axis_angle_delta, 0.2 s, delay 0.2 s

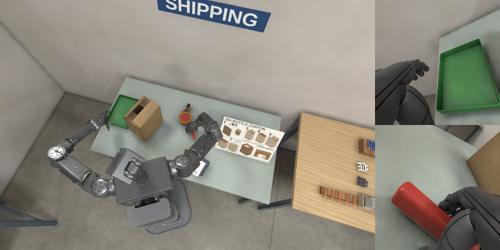R 437 -371 755, 0 0 -100, 0 100 0, 53, tips 13 6 104, 17 72 106, 3 72 105, -10 73 102, -23 74 92. L 597 209 944, -1 -11 -99, -99 11 -1, 81, tips 13 31 89, 18 -110 90, 3 -111 91, -11 -111 87, -26 -106 69. Base. Camera -185 -159 2370, 39 -11 -91, -26 -96 0

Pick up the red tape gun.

right position: 0.0 0.0 -0.3; rotation: -0.03 -0.15 0.99 0.5; gripper: 5.2; thumb: 0.0 0.1 0.0; index: 0.0 -0.1 0.0; middle: 0.0 -0.2 0.0; ring: 0.0 -0.2 0.0; little: 0.0 -0.2 0.0
left position: 0.0 0.0 0.0; rotation: -1.00 0.04 -0.04 0.1; thumb: 0.0 0.0 0.0; index: 0.0 0.0 0.0; middle: 0.0 0.0 0.0; ring: 0.0 0.0 0.0; little: 0.0 -0.1 0.0
base: 0.0 0.0 0.0
